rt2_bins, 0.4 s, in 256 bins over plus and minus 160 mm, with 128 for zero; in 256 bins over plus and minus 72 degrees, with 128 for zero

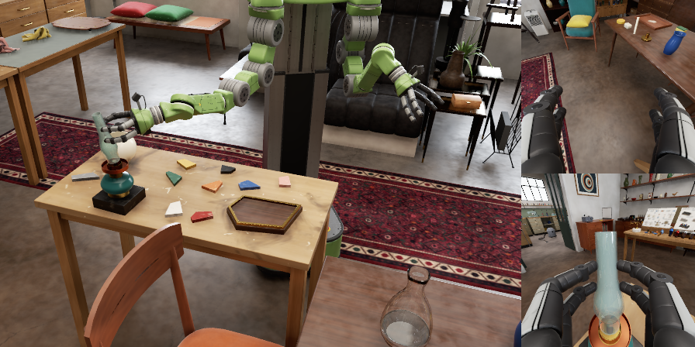R 547 -797 1049, 21 -96 -18, -98 -22 0, 24, tips 18 -21 145, 18 19 145, -18 23 145, -18 -25 146. L 551 291 1052, 68 46 -58, 55 -83 -1, 126, tips 18 74 147, 18 -74 147, -18 -74 147, -18 74 147. Base. Camera 1970 -613 1713, -84 18 -51, 20 98 2

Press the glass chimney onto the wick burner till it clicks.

0 128 129 121 128 128 128 237 128 128 128 128 128 128 128 128 128 128 128 128 128 128 128 128 128 128 0 128 128 128 128 128 128 128 128 128 128 128 128 128 128 128
